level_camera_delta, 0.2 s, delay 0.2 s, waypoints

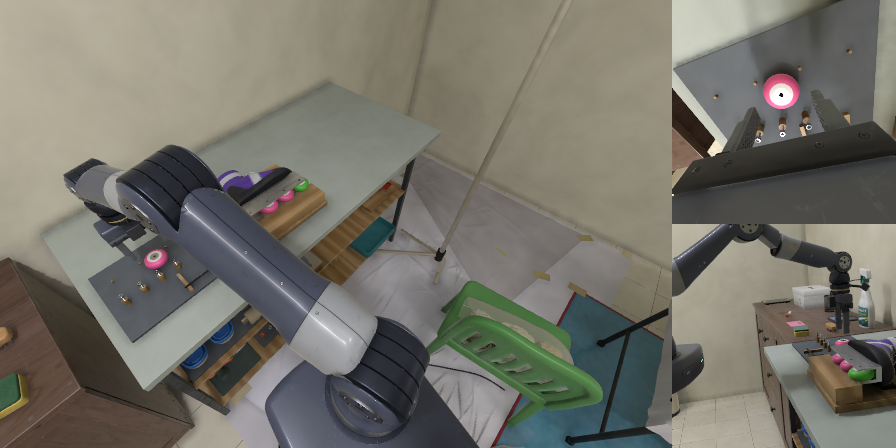R -465 640 445, 1 100 1, 68 -2 73, 70. Base. Camera 720, 1 78 63, 100 -2 0

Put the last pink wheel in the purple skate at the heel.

R496512499500500501500 B500500500
